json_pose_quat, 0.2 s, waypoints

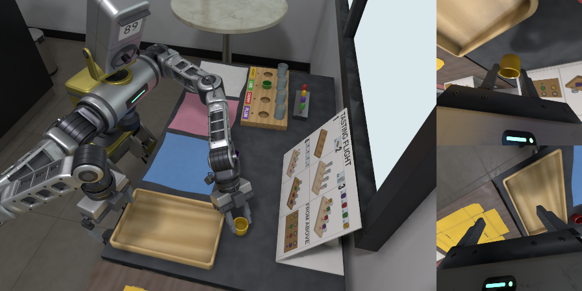R 305 -381 983, 0 0 -100, 0 100 0, 110. L 572 -190 853, 45 -28 -85, 53 85 0, 43. Base. Camera 697 -627 1665, -28 62 -73, 90 43 1
{"right": {"position": [0.305, -0.381, 0.983], "rotation": [0.000, 0.000, 1.000, 0.000], "gripper": 0.110}, "left": {"position": [0.572, -0.190, 0.853], "rotation": [0.265, 0.264, 0.924, -0.077], "gripper": 0.043}, "base": [0.000, 0.000, 0.000]}

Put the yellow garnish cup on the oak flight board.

{"right": {"position": [0.305, -0.381, 0.982]}, "left": {"position": [0.571, -0.183, 0.888], "rotation": [0.265, 0.260, 0.925, -0.076], "gripper": 0.040}}
